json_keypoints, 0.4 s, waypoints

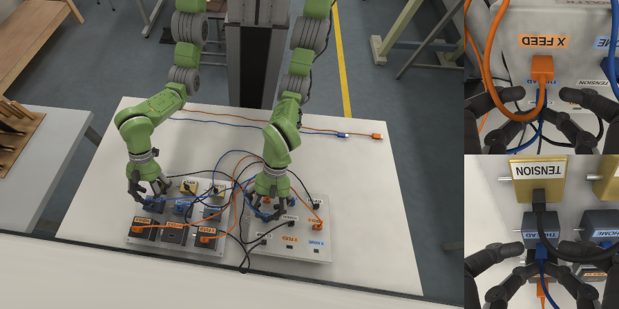R 702 -264 905, 50 0 -86, 1 100 0, 36, tips 18 -26 131, 18 26 131, -18 8 144, -18 -9 144. L 705 102 922, 50 0 -86, 1 100 0, 36, tips 18 26 130, 18 -26 131, -18 -8 144, -18 8 144. Base. Camera 865 39 1580, -46 -9 -89, -14 99 -3
{"right": {"points": [642.0, -264.0, 1009.2, 702.1, -292.1, 905.3, 702.4, -236.3, 905.4], "thumb": [18.4, -26.0, 130.7], "index": [18.4, 25.8, 130.8], "middle": [-18.4, 8.4, 144.2], "ring": [-18.4, -9.2, 144.2]}, "left": {"points": [645.2, 102.7, 1026.1, 705.6, 130.3, 922.4, 705.2, 74.4, 922.3], "thumb": [18.4, 26.2, 130.4], "index": [18.4, -25.7, 130.8], "middle": [-18.4, -8.3, 143.9], "ring": [-18.4, 8.0, 144.0]}, "base": [0.0, 0.0, 0.000]}

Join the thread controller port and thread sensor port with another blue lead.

{"right": {"points": [642.5, -264.8, 1008.5, 702.6, -291.9, 904.4, 702.8, -236.1, 905.0], "thumb": [18.4, -25.7, 131.1], "index": [18.4, 26.1, 130.6], "middle": [-18.4, -10.7, 134.8], "ring": [-18.4, 10.2, 134.8]}, "left": {"points": [645.9, 103.5, 1023.8, 706.0, 130.6, 919.6, 705.6, 74.6, 919.9], "thumb": [18.4, 25.9, 130.9], "index": [18.4, -26.3, 130.7], "middle": [-18.4, -23.9, 140.6], "ring": [-18.4, 24.9, 141.6]}}
